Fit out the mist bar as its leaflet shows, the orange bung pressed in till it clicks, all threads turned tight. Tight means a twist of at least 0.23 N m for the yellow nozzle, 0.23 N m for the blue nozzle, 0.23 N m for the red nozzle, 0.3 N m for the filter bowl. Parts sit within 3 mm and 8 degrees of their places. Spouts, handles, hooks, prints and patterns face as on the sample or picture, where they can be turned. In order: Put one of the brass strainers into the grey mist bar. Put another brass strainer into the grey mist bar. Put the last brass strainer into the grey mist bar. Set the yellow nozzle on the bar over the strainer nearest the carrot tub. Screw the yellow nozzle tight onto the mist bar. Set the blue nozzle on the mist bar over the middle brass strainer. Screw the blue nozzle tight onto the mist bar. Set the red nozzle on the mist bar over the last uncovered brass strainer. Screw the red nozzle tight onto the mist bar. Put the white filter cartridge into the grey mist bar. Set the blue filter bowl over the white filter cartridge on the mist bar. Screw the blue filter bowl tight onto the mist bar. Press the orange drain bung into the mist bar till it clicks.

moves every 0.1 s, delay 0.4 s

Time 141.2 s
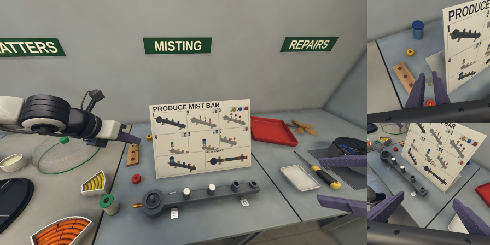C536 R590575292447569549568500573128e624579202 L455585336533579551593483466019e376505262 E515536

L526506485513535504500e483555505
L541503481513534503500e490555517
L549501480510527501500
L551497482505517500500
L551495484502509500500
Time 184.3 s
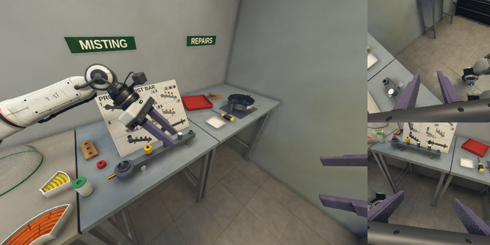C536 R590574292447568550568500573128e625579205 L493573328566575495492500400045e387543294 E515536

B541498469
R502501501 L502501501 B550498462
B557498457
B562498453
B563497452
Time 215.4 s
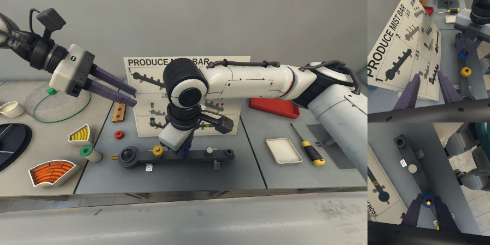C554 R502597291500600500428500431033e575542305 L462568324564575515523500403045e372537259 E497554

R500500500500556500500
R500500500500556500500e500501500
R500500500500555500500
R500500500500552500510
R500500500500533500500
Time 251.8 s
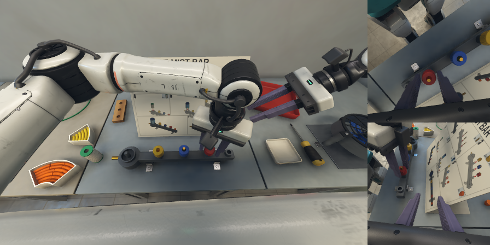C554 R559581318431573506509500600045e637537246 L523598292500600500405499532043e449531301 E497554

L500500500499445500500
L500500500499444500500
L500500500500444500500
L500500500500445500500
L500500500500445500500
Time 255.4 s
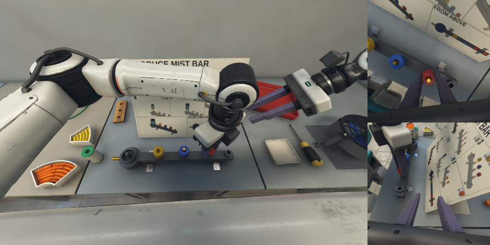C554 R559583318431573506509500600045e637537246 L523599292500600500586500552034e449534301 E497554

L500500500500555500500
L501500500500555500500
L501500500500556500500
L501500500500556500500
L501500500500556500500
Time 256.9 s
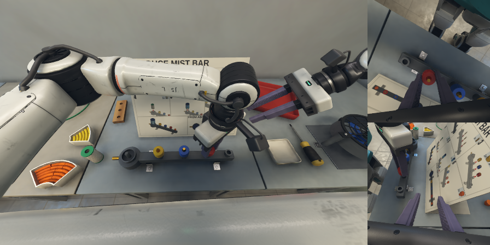C554 R559582318432573506509500600045e637537246 L523599292500600500410500456034e449533301 E497554

L500500500500556500500
L500500500500555500500
L500500500500555500500
L500500500500556500500
L500500500500552500510
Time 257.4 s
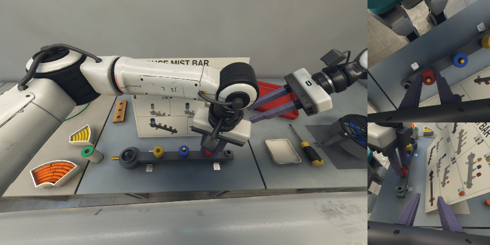C554 R559582318431573506509500600045e637537246 L523599292500600500411500546034e449533301 E497554

L500500500500532500500
L500500500500512500500
hold
hold
hold
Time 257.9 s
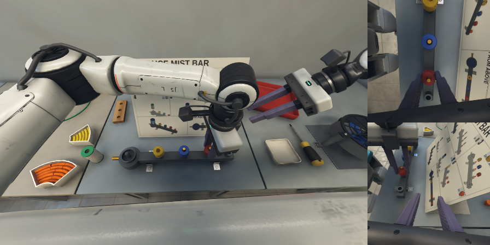C554 R559582318431573506509500600045e637537246 L523599292500600500491500600034e449533301 E497554

L500500500500496500500
L500500500500477500500
L500500500500456500500
L500500500500446500500
L500500500500445500500
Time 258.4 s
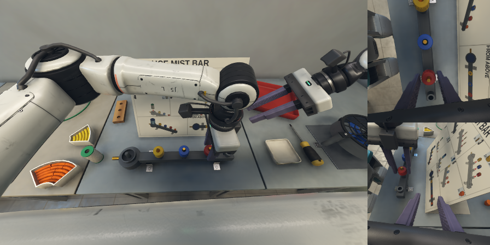C554 R559582318431573506509500600045e637537246 L523599292500600500492500600044e449533301 E497554

L500500500500445500500e500503500
L500500500500444500500
L500500500500444500500
L500499500500445500500
L500500500500445500500
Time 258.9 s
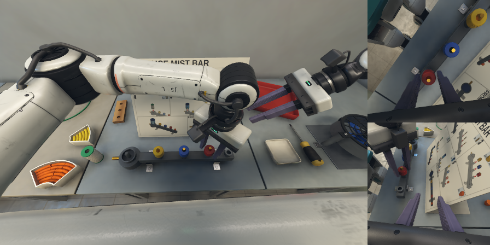C554 R559582318431573506509500600045e637537246 L523599292500600500420500560044e449532301 E497554

L500500500500445500500
L500500500500445499500
L500500500500444499500
L500500500500444500500
L500500500499445500500
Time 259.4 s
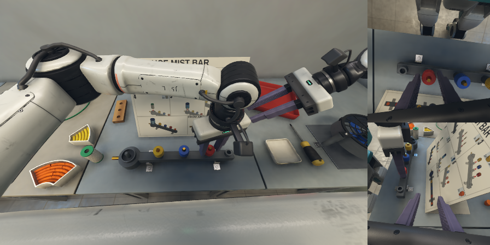C554 R559582318431573506509500600045e637537246 L523599292499600500408500462044e449533301 E497554

L500500500500445500500
L500500500500445500500e499503500
L501500499500445500500
L500500500500444500500
L500500500500444500500
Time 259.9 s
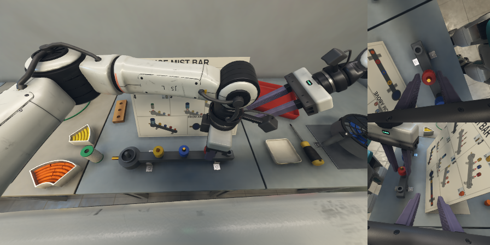C554 R559582318431573506509500600045e637537246 L523599292500600500496500400044e449532301 E497554

L500500500500445500500
L500500500500445500500
L500500500500445500500
Re500500499 L500500500500445500500e500504500
L500500500500444500500
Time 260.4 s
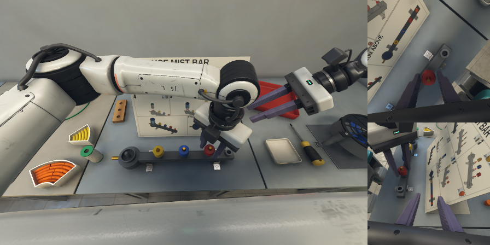C554 R559581318431573506509500600045e637537246 L524598291500600500578500438044e449533301 E497554

L500501500500444501500
L499501500500449501500
L500500500500468500500
hold
L500500500500498500500
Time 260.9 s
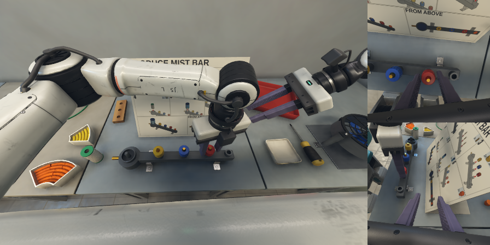C554 R559582318431573506509500600045e637537246 L524599292500600500593500536044e449534301 E497554

hold
hold
L500500500500501500483
hold
hold
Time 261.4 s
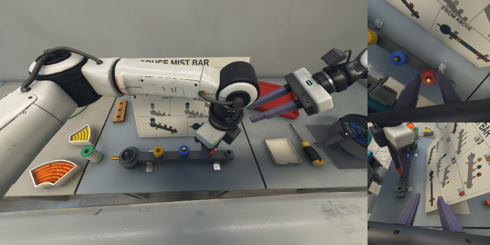C554 R559582318431573506509500600045e637537246 L523599292500600500572500569044e449534301 E497554

hold
hold
hold
L500500500500503500492
L500500500500521500500
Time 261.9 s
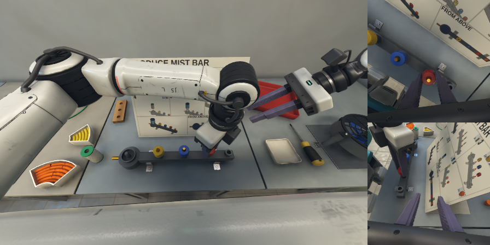C554 R559582318431573506509500600045e637537246 L523599292500600500573500568033e449534301 E497554

L500500500500541500500
L500500500500551500500
L500500500500552500500
L500500500500552500500
L500500500500552500500
L500500500500552500500
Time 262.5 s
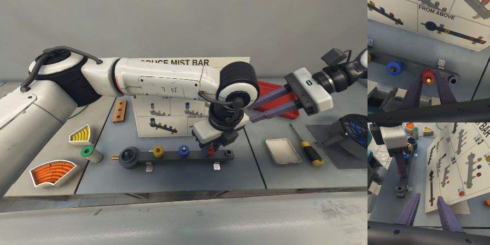C554 R559582318432573506509500600045e637537246 L523599291500600500597500524033e449534301 E497554

L501500500500552500500
L501500500500553500500
L501500500500553500500
L501500500500552500500
L501500500500552500500
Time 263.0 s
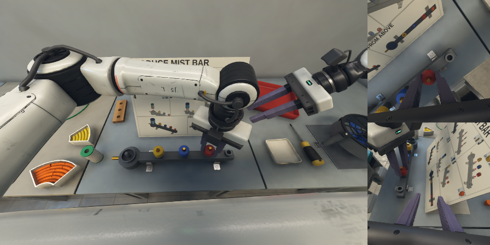C554 R559582318432573506509500600045e637537246 L523599291500600500575500433033e449533301 E497554

L501500500500552500500
L501500500500552500500
L501500500500553500500
L501500500500553500500
L501500500500552500500
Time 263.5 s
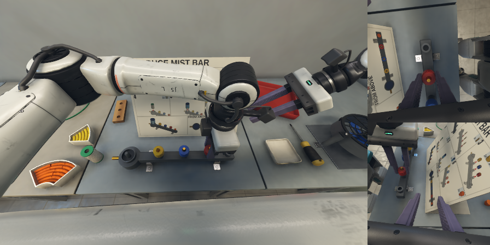C554 R559582318432573506509500600045e637537246 L523599292500600500496500400033e449533301 E497554

L501500500500552500500
L501500500500553500500
L500500500500554500500
L500500501500554500500
L500500500500554500500
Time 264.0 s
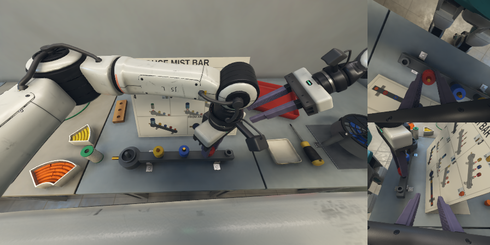C554 R559582318432573506509500600045e637537246 L523599292500600500415500447033e449533301 E497554

L500500500500555500500
L500500500500552500500
L500500500500538500500
L500500500500522500500
L500500500500510500500
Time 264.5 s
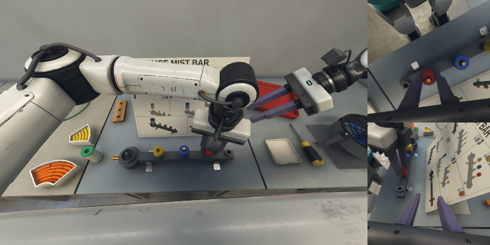C554 R559582318431573506509500600045e637537246 L523599292500600500408500540034e449533301 E497554

hold
hold
L500500500500501500512
hold
hold
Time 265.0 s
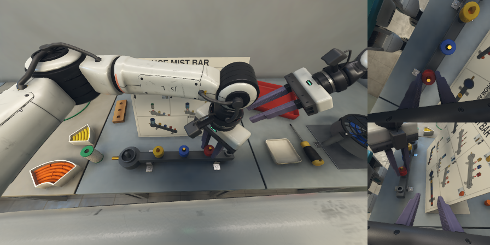C554 R559582318431573506509500600045e637537246 L523599292500600500436500577033e449532301 E497554

hold
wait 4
L500493500
L499485500500499500500
L490476499500492499500
L478470499500482497506
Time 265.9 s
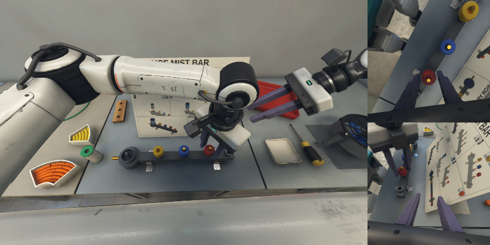C554 R559582318431573506509500600045e637537246 L523599292500600500437500578045e449532301 E497554

L465474500500470494500
L454483501500461493509
L448491501499456493500
L447496502497454493513
L447499505496453492500
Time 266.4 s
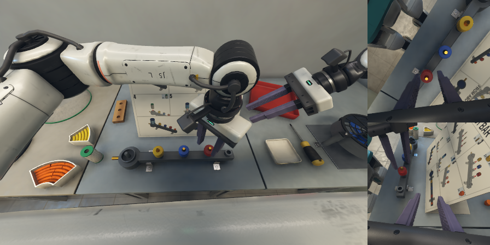C554 R559582318431572506509500600045e637537246 L519589291502600500427501569045e443528301 E497554

L446502508496452492500
L447503510495452492500
L448504511493452492500
L448505511493452490500
L447505509493453489500
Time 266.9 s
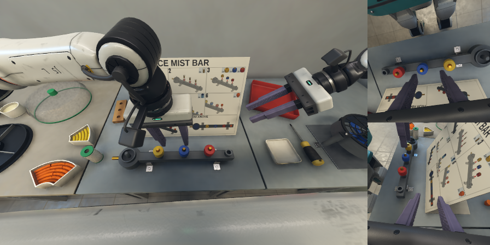C554 R559582318431572506509500600045e637537246 L492584293515599505401516495058e407528294 E497554

L447503506494454487500
L447502502494456485500
L447502498495458484500
L447502496495459482500
L447502494495461481500
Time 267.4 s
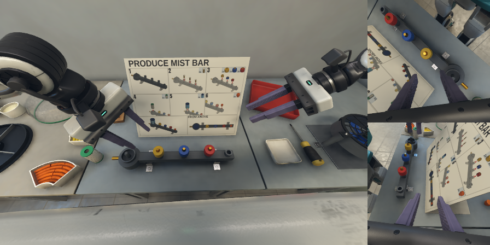C554 R559582318431572506509500600045e637537246 L464586299526596512448525418058e376534266 E497554

L447504493495463480500e508484414
L453506493496468482500
L462508494497474484500
L475511495498483490500
R500500500 L486511497499491495500
